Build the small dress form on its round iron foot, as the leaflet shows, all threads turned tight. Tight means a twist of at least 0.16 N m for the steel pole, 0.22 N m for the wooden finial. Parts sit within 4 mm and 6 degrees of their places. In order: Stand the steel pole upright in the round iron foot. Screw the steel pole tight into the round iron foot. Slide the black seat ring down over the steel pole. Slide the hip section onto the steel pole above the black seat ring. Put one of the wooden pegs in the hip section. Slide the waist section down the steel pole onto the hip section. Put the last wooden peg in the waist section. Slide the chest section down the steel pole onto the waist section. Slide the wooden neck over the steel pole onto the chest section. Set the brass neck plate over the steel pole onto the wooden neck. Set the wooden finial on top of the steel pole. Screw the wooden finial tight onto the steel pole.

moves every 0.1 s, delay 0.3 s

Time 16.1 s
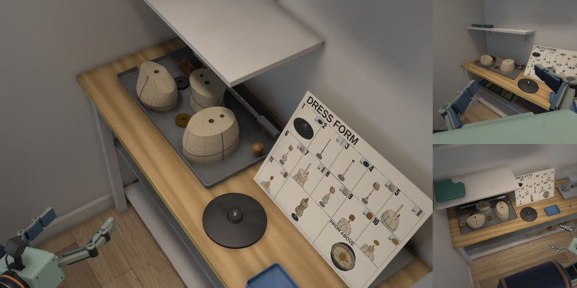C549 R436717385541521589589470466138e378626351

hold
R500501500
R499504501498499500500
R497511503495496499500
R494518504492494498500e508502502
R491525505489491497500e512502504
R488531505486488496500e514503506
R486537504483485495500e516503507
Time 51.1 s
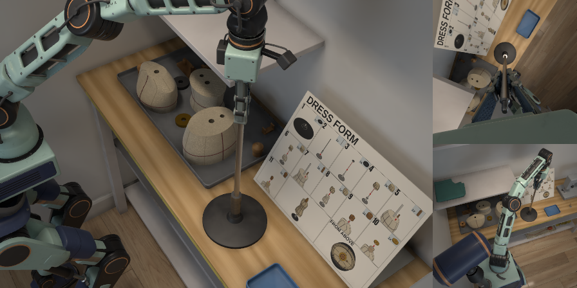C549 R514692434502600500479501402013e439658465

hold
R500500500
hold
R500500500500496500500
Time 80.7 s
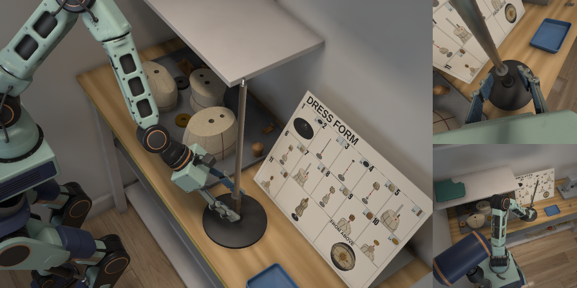C549 R512773434568572486480500402066e430650480

R480484525501482500500
R489486529501482499500
R494485531501481498500
R496485533502481498500
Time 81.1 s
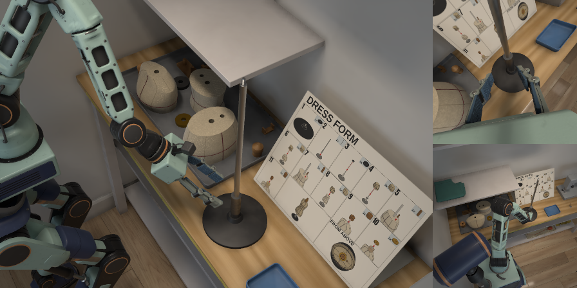C549 R499764440569572500499501400066e417640473

R497485534502481498500
R498485536501481498500
R498484537501482497500
R497484537501482498500
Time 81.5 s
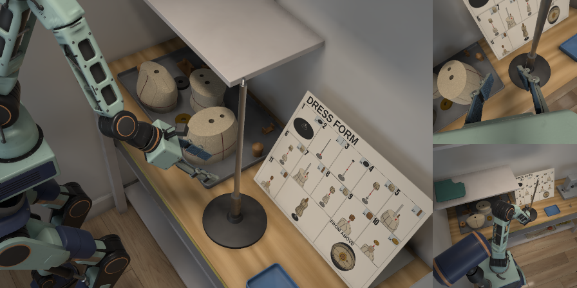C549 R495758453568570519526501403066e409636469

R496484536501482498500
R494485536501482498500
R494486533501483499500
R495489525500487499500
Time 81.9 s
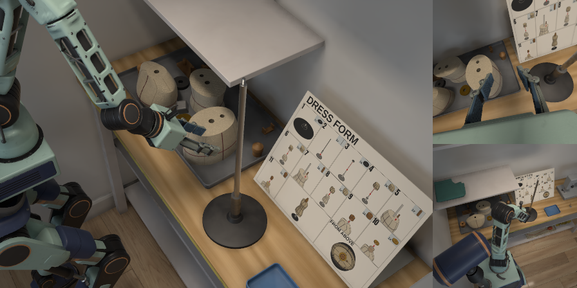C549 R494751469563568538551501414066e404634469

R496492518500491500500
R498495510500495500500
hold
hold
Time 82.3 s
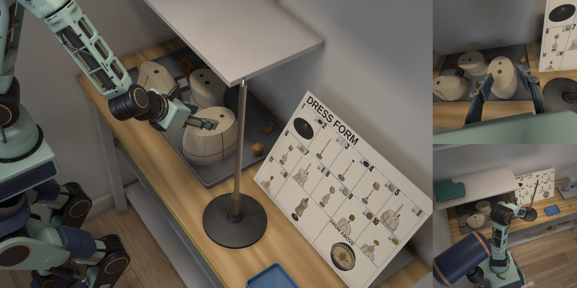C549 R491745483553567552570499429066e401633469

hold
hold
hold
hold
hold
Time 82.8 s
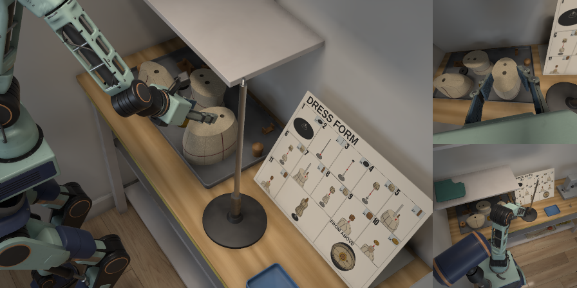C549 R491744485551567554573499432066e401632469

hold
R499500501 B499499500
R499500502 B499497500
R499500503 B499496500
R499500505 B498495500
R499500507 B498495500
R498500507 B498494500
R499501508 B497492500
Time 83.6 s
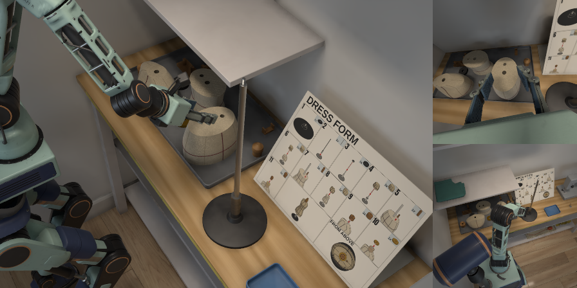C549 R491744485551567554573499432066e400632468

R498500509 B496491500
R497499509 B496490500
R497500511 B496489500
R498500512 B496489500
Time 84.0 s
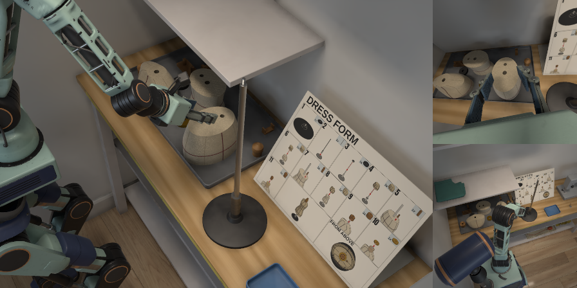C549 R491744485551567554573499432066e400632466

R497500512 B496488500
R496500514 B495487500
R497500514 B495486500
R497500514 B495486500
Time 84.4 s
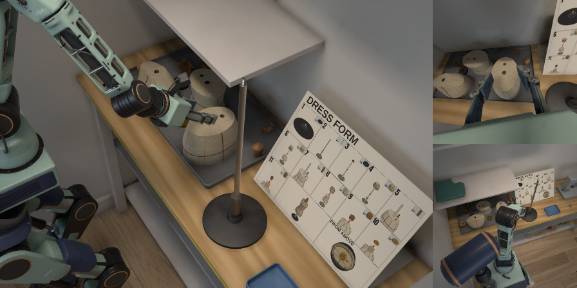C549 R491744485551567554573499432066e399631462

R497500515 B495486500
R496500516 B494485500
R496500515 B494484500
R496500516 B494484500
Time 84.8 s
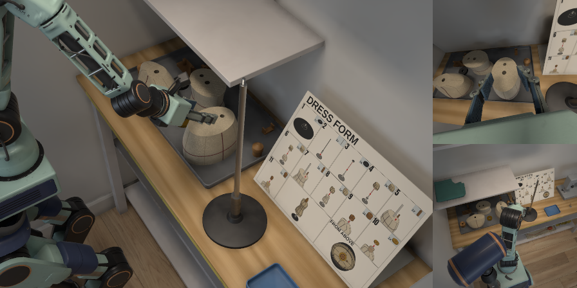C549 R491744485551567554573499432066e399631456

R497500516 B494485499
R496500517 B494485499
R496500516 B494484500
R496500516 B494484500
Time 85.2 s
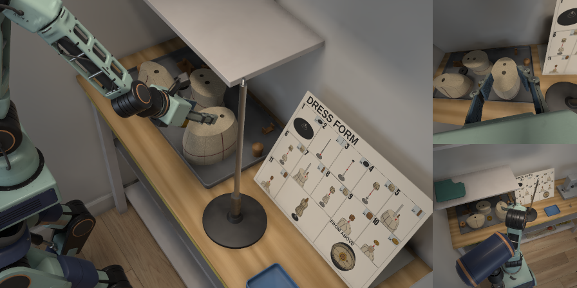C549 R491744485551567554573499432066e399630450

R496500516 B494484500
R496499515 B495485500
R497499515 B495485500
R497500515 B495486500
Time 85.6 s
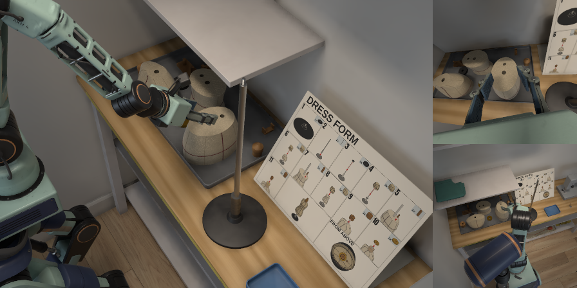C549 R491744485551567554573500432066e399630444

R497500514 B495486500
R496500514 B495487500
R497500513 B495488500
R497500511 B495488500
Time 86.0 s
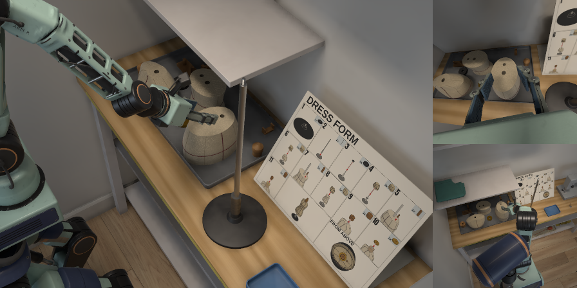C549 R491744485551567554573500432066e400630439

R498500511 B496489500
R498500510 B497490500
R498500510 B497491500
R498500509 B497492500
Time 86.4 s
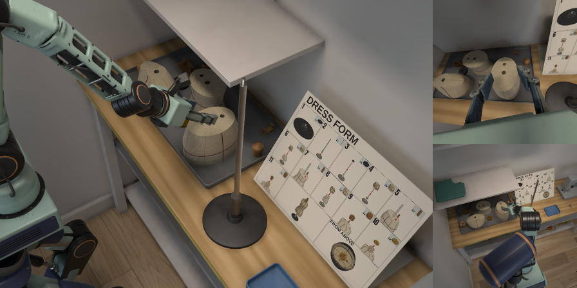C549 R491744485551567554573500432066e401630434

R498500507 B497493500
R498500506 B497494500
R499500505 B498495500
R499500504 B499496500
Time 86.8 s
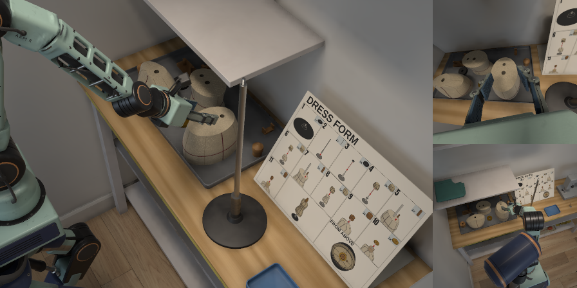C549 R491744485551567555573500432066e402630431

B499497500
R500500501
hold
R500500501
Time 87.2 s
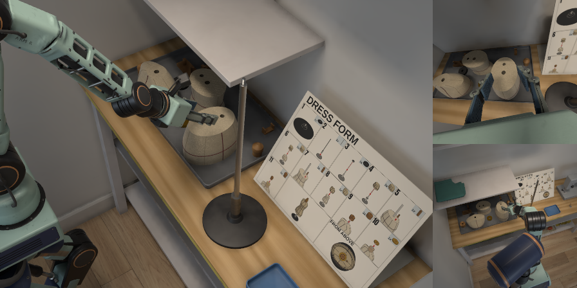C549 R491744485551567555573500432066e402630429

hold
hold
R495502511502499501500
R490505523505498502500
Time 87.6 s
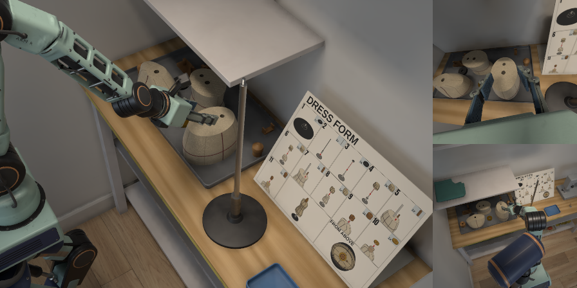C549 R491744485551567555573500432066e402630429

R485508534507497503500
R482509542509496504500
R481509546510496504500
R480509548511496504500
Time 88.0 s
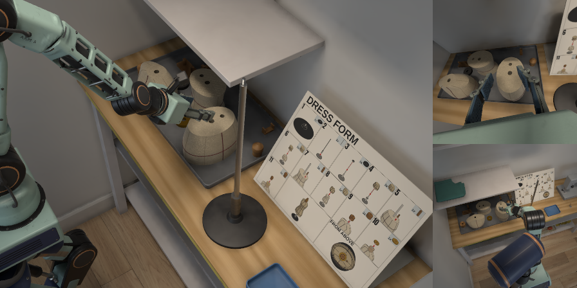C549 R488745491548565559575505434066e403631430

R480507548510496504500
R480506548510496505500
R481505548509496504500
R482505549508496504500
